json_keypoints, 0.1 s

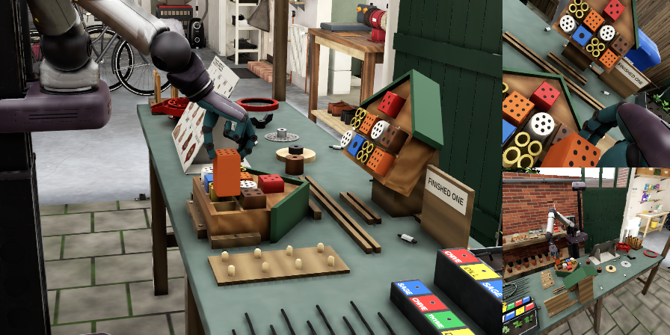R 376 -382 189, 0 -1 -100, 100 -1 0, 43, tips 14 16 124, 24 74 126, 6 74 126, -10 43 56, -22 42 51. Base. Camera 119 -1604 561, 23 92 -31, 97 -24 2
{"arm": {"points": [376.5, -380.9, 308.8, 344.5, -381.2, 188.9, 407.5, -381.9, 188.7], "thumb": [14.4, 16.3, 124.4], "index": [24.0, 74.1, 125.6], "middle": [6.4, 74.4, 125.5], "ring": [-9.9, 43.1, 56.0], "little": [-21.9, 42.2, 50.6]}, "base": [0.0, 0.0, 0.000]}

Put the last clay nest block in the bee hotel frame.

{"arm": {"points": [377.9, -379.9, 282.1, 352.7, -379.7, 162.3, 400.8, -380.7, 161.9], "thumb": [17.1, 39.3, 120.3], "index": [22.8, 62.4, 123.5], "middle": [5.6, 62.6, 122.1], "ring": [-10.0, 43.3, 56.0], "little": [-21.6, 42.2, 50.5]}, "base": [0.0, 0.1, 0.000]}
